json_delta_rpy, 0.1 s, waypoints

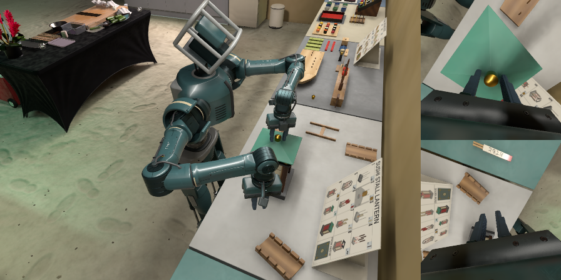R 399 -388 320, -1 1 -100, -86 -51 0, 21. L 369 -2 287, -1 1 -100, 88 48 0, 43. Base. Camera 502 -935 1086, -33 67 -66, 91 41 -4

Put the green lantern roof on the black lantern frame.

{"right": {"position": {"x": -0.2, "y": -0.4, "z": -0.2}, "rotation": {"roll": -0.3, "pitch": 0.0, "yaw": 0.1}}, "left": {"position": {"x": 4.6, "y": 2.0, "z": 50.0}, "rotation": {"roll": 0.0, "pitch": 0.0, "yaw": 7.3}}, "base": {"forward": -0.4, "left": -0.1, "turn_left": 0.0}}
